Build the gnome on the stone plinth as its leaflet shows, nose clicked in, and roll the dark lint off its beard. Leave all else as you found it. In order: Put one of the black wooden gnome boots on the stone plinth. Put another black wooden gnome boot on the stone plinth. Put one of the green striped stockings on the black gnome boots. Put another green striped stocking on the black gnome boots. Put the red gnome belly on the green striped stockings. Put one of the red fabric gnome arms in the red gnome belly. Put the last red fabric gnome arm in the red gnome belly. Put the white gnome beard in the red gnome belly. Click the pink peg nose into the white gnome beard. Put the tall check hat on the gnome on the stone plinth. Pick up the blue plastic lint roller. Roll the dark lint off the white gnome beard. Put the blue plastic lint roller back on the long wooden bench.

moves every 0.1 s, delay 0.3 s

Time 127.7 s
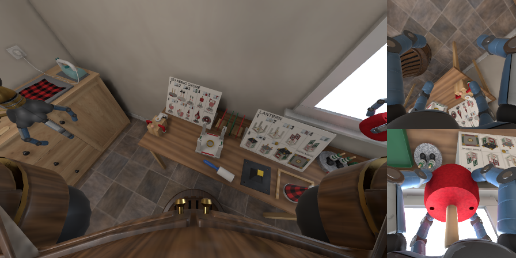C557 R703609321501600507463494593103t500438678i562500679m500561679r440501678e669557219 L338630332500600500411500545130t500575679i574500679m500426679r425500679e328569229 E500557

R505561499e498533500
R500562500e497532500
R498558501e496531500
R498551501e496528502
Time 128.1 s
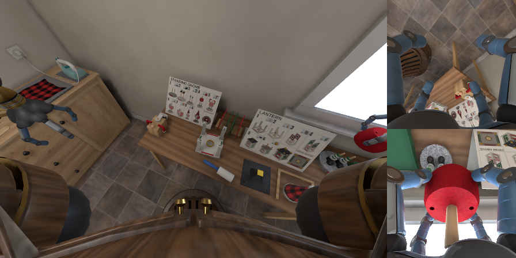C557 R714633318502600506465495594103t500438678i562500679m500561679r440501678e669568219 L338630332500600500411500545130t500575679i574500679m500426679r425500679e327569229 E500557

R498538501e497520503
R498525500e498512502
R498511500
hold
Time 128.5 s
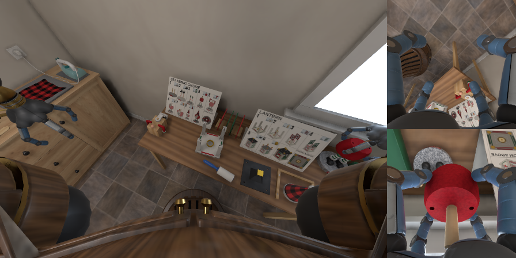C557 R714657318502600506465495594103t500438678i562500679m500561679r440501678e667581220 L338630332500600500411500545130t500575679i574500679m500426679r425500679e327569229 E500557

hold
R499498499
hold
hold
